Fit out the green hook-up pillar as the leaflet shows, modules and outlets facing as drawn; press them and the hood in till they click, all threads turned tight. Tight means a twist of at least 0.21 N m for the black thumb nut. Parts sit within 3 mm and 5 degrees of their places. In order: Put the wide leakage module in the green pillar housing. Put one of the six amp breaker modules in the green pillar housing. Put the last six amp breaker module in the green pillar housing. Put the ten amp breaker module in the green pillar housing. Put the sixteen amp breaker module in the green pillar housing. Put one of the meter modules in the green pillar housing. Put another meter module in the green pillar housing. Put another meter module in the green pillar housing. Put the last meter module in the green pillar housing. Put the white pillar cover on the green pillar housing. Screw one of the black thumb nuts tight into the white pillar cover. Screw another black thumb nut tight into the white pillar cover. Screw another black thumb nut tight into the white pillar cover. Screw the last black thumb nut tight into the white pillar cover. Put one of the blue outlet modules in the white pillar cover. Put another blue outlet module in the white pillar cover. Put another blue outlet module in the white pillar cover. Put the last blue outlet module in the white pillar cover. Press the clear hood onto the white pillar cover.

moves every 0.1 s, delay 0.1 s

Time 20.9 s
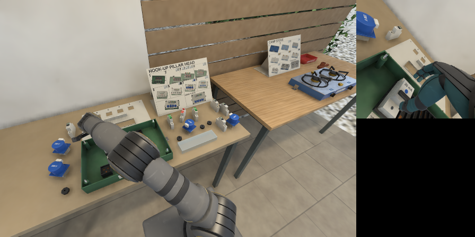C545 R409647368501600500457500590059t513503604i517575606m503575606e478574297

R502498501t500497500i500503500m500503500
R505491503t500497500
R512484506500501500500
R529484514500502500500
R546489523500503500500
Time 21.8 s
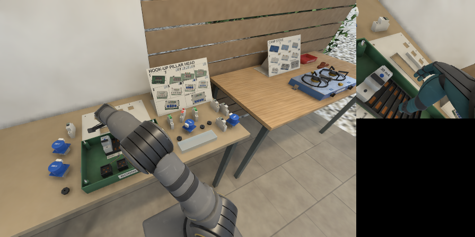C545 R428642378501600500460500592064t512501604i517578606m503578606e489566300

R567500533500504500500
R567500533500504500500
R567499533500503500500
R567499533500503500500
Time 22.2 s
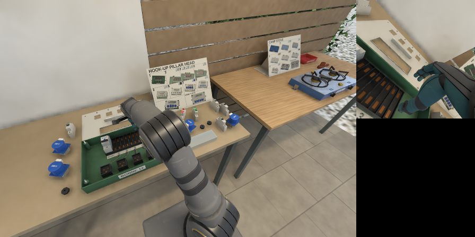C545 R446642387501600500464500593064t512501604i517578606m503578606e496563303

R566499532500504500500
R566500533500504500500
R566500533500504500500
R566500533500504500500
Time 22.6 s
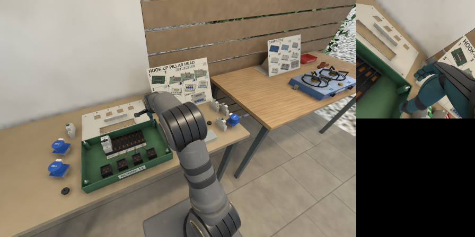C545 R467642398501600500467500595064t512501604i517578606m503578606e505562308

R566499532
R566500532500503500500
R567500533500504501500
R567500533500504501500
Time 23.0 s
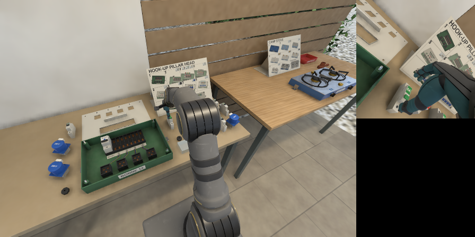C545 R488642408501600500471501596064t512501604i517578606m503578606e514563314

R566500533500504501500
R566500532500504500500
R566500532
R564503531501503500500
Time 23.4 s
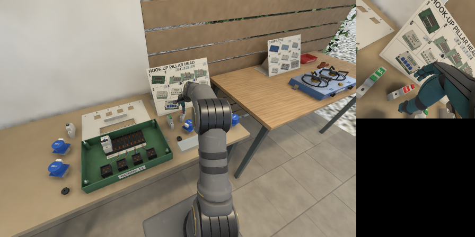C545 R508642419500600499475501597064t512501604i517578606m503578606e523568321

R551509525501503500500
R535515517
R518514509
hold
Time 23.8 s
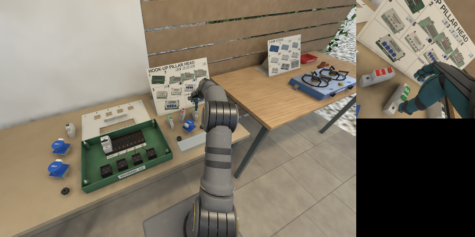C545 R525645427500600499478501598064t512501604i517578606m503578606e530575328

hold
hold
hold
hold
hold
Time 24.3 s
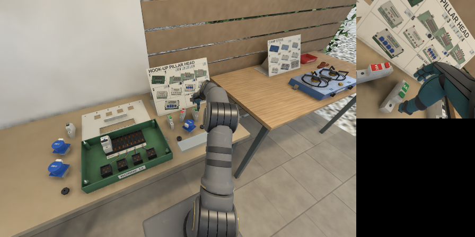C545 R527647428500600500478500598064t512501604i517578606m503578606e531576329

hold
R499500499
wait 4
R499503502t500505500i500497500m500496500
R498509504
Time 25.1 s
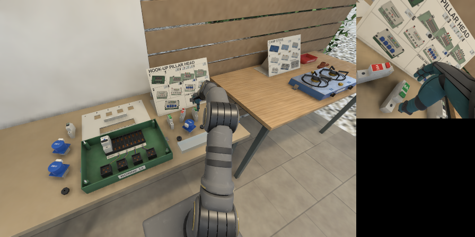C545 R527647428500600500478500598064t512501604i517578606m503578606e531576329

R498519504t500505500m500495500
R499526502t500505500i500497500m500495500
R500527501t500505500m500495500
R500524500i500497500m500495500
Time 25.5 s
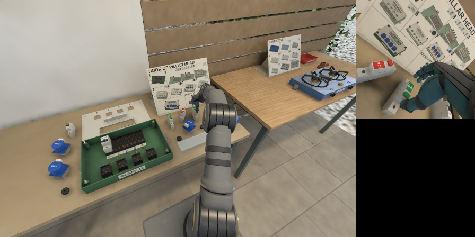C545 R527653429500600500478500598054t513507604i517574606m503572606e531579330

R500515500t500504500i500497500m500495500
Rt500499500i500497500m500494500
R500503500i500497500m500494500
Ri500497500m500494500
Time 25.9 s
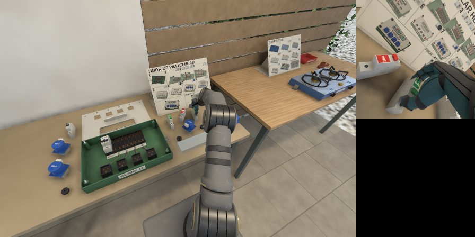C545 R527658429500600500478500598047t513509605i517571606m503566606e531581332

Ri500497500m500500499
Ri500496499
Ri500495500
Ri500495500
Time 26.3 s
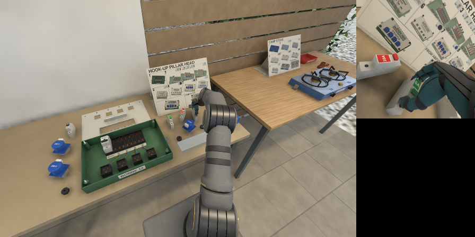C545 R527658429500600500478500598046t513507604i517567605m503564605e531581332

Ri500495500
Ri500495500
Rt500504500i500497499m500499500
Rt501514499i500493499m500496500
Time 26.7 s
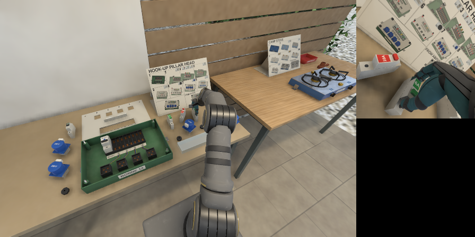C545 R527658429500600500478500598044t513507604i517562606m503565605e531581332

Rt501522497i500488497m501494499
Rt502523497i500486497m501494499
Rt502523496i500483496m500492498
Rt502523496m500492498
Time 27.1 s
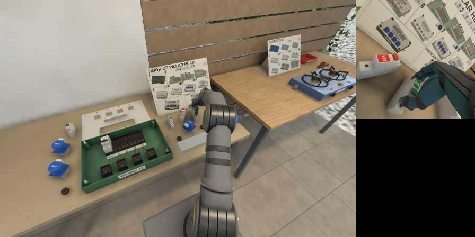C545 R527658429500600500478500598040t513510605i518562605m504563605e531581332

hold
hold
R500486500
R500472500
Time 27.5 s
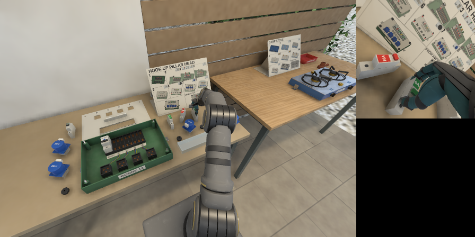C545 R527658429500600500478500598040t513510605i518562605m503563605e531581332

R500453500
R497442498
R483443491500499500500
R467452483500497500500
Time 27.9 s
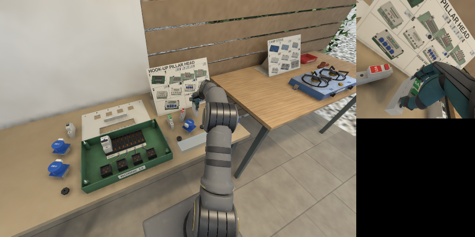C545 R526644429500600500478500598040t513510605i518562605m503563605e530577329

R452468475499496500500
R444480470499496500500
R440490468499496500500
R438495467500496500500
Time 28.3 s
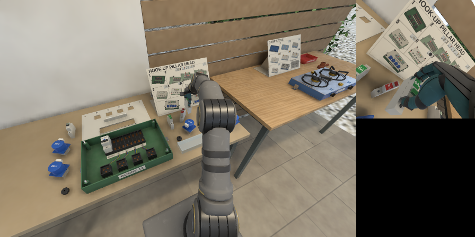C545 R512634421500600500475500597040t513510605i518562605m503563605e525568322

R437498467500495500500
R437499466500495500500
R437500466499495500500
R437499467499495500500t503524495
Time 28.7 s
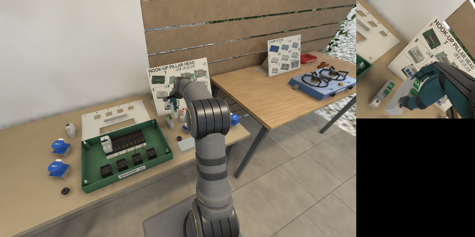C545 R492633411500600500470500595040t513510605i518562605m503563605e518562314

R437499467499496500500
R438499467500496500500
R438499467500496501500
R438500467500495501500
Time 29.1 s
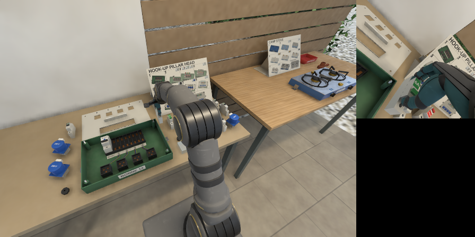C545 R470633399500600500465500594039t513510605i518562605m503563605e510560307

R437499467500495501500
R439500467499495500500
R447500471499496500500
R458499478500497500500
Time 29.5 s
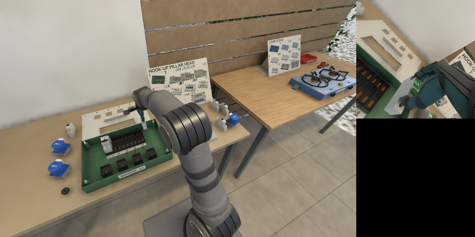C545 R452633389500600499461501592039t513510605i518562605m503563605e505560304

R474499486
hold
hold
hold
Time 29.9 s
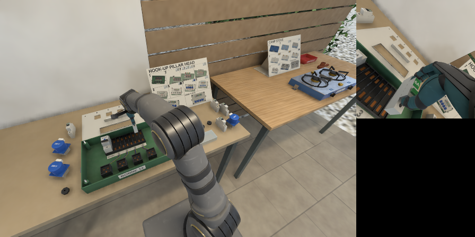C545 R444633385500600500459500591039t513510605i518562605m503563605e501560302

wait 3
R501499501
hold
hold
R501507501500499500500
R502515502500498499500
R502528502
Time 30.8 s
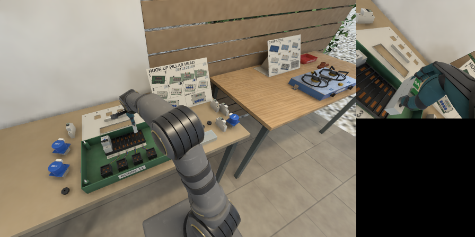C545 R444634385500600500459500591039t513510605i518562605m503563605e501560302

R501535501
R501536500
R501531500
R501524500
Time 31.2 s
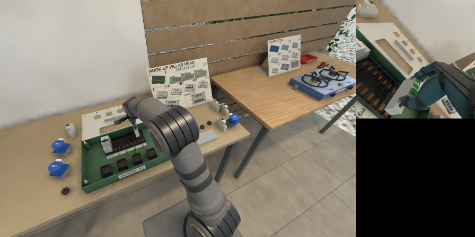C545 R444643385501600500457501590039t513510605i518562605m503563605e499563305

R501517500
R500510500
hold
hold
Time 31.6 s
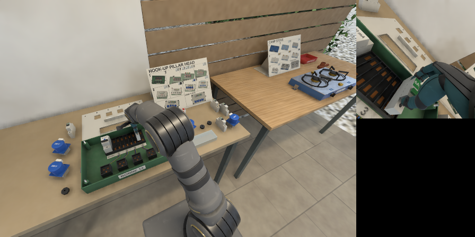C545 R444650385501600499457501590039t513510605i518562605m503563605e497564306

hold
hold
R501501500
R501503500500501501500
R501505500
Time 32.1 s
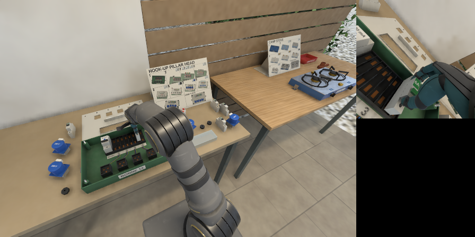C545 R444651385501600500457501590039t513510605i518562605m503563605e496565307

R501507500
R501507500
R501507500
R501507500
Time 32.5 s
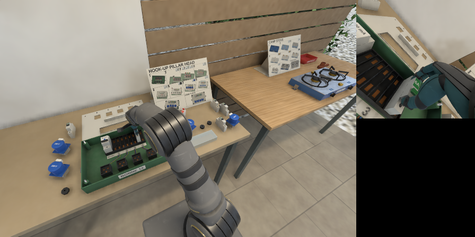C545 R444653385500600500458500591039t513510604i518562605m503563605e496565307

R501508500
R500510500
R500510500
R501512500
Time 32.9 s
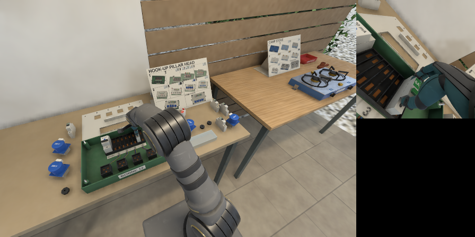C545 R444654385499600500458500591039t513510604i518562605m503562605e495566308

R501513501
R501513501
R501510501
hold
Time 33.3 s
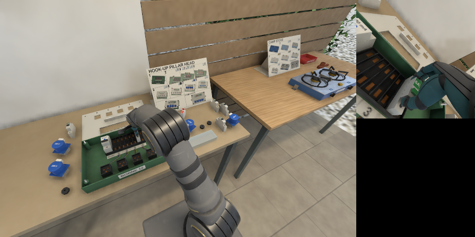C545 R444656385499600500458499591039t513509604i518561605m503562604e494567308

hold
R501505500
R501502500
R501499500t501524496
R501497500
hold
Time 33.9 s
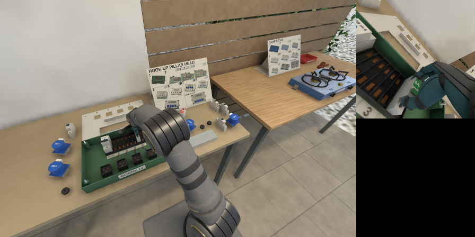C545 R444655385500600500458500591039t513510604i518561605m503562605e495566308

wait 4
R501499500t500512499i499492499m500496499
R501500500t500500499i500499500m500499500
Rt500499500i500501500m500501500
Rt500499500i500501500m500502500
R501496500t500498500i500502500m500502500
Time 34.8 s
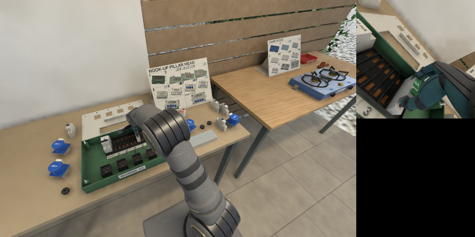C545 R444655385500600500458500591043t513508604i518563606m503564605e495566307

R501491500t500498500i500503500m500503500
R501481501t500493500i500511499m500509500
R501474500t500495500m500510500
R500478500t500498500i499508500
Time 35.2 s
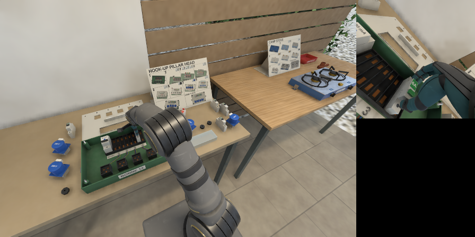C545 R444652385500600500458500591053t513504604i518570605m503569605e496565307

R500486500
hold
hold
hold
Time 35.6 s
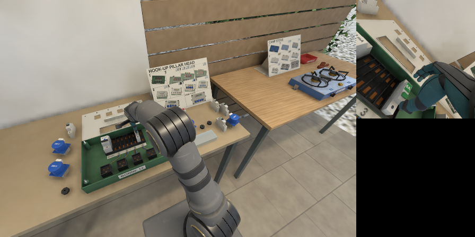C545 R444647385500600500458500591060t513503604i518575606m503575605e498563305

hold
R505491503t499498500i500502500m500503500
R511484507
R527484517500501500500i500502500
R543489526500502500500t500499500
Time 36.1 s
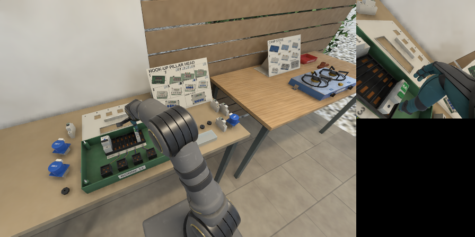C545 R447644387500600500458500591064t512501604i518577606m503578605e500562306

R556495534500503500500
R562498537500504500500
R564499538
R564500538500504500500
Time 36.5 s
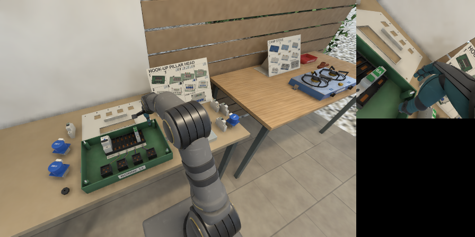C545 R462643396500600500461500592064t513501604i518577606m503578605e506562309

R564501538
R561503537501503500500
R549509530501503500500
R534515520
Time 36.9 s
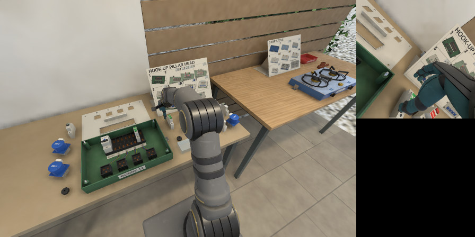C545 R482643408500600500464500593064t513501604i518578606m503578605e514564316

R518514511
hold
hold
hold
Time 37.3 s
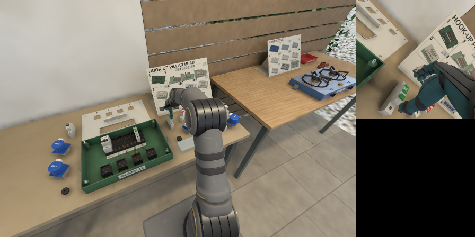C545 R488647412500600500465500594064t513501604i518578606m503578605e518567320

hold
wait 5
R500503500t500506500i500496500m500495500
R500508500499499500500
R500518500t500506500m500495500
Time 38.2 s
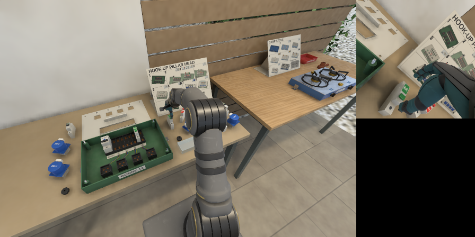C545 R488648412500600500465500594060t513503604i518576606m503576605e518567320

R500526500t500506500i500496500m500495500
R500528500t500505500i500496500m500495500
R500524500t500505500m500495500
R501516500t500500501i500496500m500495500
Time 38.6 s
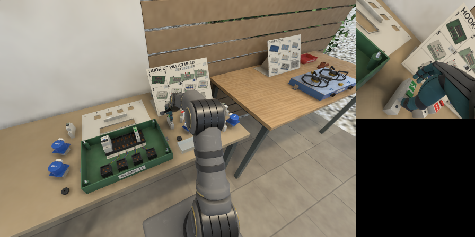C545 R488655412500600499465501594049t513509604i518571606m503570605e518569322

Rt500499500i500496500m500495500
Ri500496500m500495500
Ri500495500m500501500
Ri500495500m500501500
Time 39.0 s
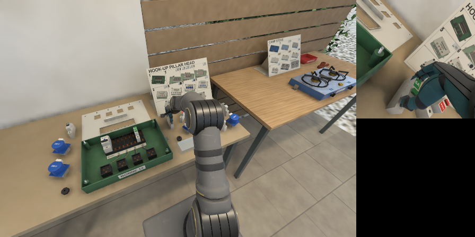C545 R488658412500600500465500594045t513509604i517567606m503565605e518571324

R500500500i500494500
Rt500504500i500497500m500498500
Rt501513499i500493498m500495499
Rt501522497i500489497m500493498
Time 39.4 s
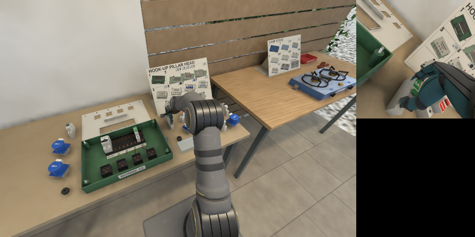C545 R488658412500600499465500594043t513508604i517563606m503565605e518571324

Rt502524496i500486497m500493498
Rt502524496i500485497m500492499
hold
Rm500492498
hold
R500497500
R500486500
R500471500
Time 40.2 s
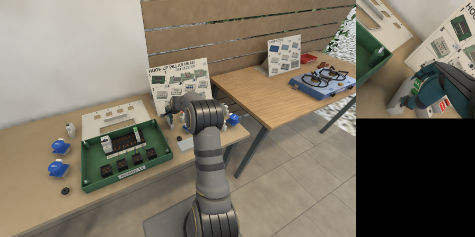C545 R488658412500600499465501594040t513511605i518563605m503563605e518571324

R500453500
R497440498
R484440490500499500500
R468448482500498500500
